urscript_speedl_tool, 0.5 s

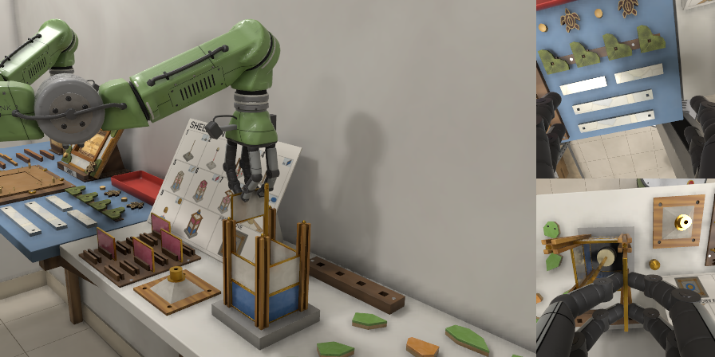R -28 322 937, -1 100 0, -64 -1 77, 0, tips 18 -7 146, 18 8 146, -18 8 146, -18 -8 146. L -520 338 1402, 0 100 0, 47 0 -88, 126, tips 18 74 147, 18 -74 147, -18 -74 147, -18 74 147. Base. Camera 561, 0 30 95, 100 -1 0

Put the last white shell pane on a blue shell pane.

speedl(in_tool([0.000, 0.001, 0.168, 0.19, 0.01, 0.00]), a=5) # right
rq_move(255) # right
set_thumb([0.000, 0.000, 0.000]) # right
set_index([0.000, 0.000, 0.000]) # right
set_middle([0.000, 0.000, 0.000]) # right
set_ring([0.000, 0.000, 0.000]) # right
speedl(in_tool([-0.001, 0.000, 0.000, 0.00, 0.00, 0.00]), a=5) # left
rq_move(0) # left
set_thumb([0.000, 0.000, 0.000]) # left
set_index([0.000, 0.000, 0.000]) # left
set_middle([0.000, 0.000, 0.000]) # left
set_ring([0.000, 0.000, 0.000]) # left
set_base([0.000, 0.000, 0.000])
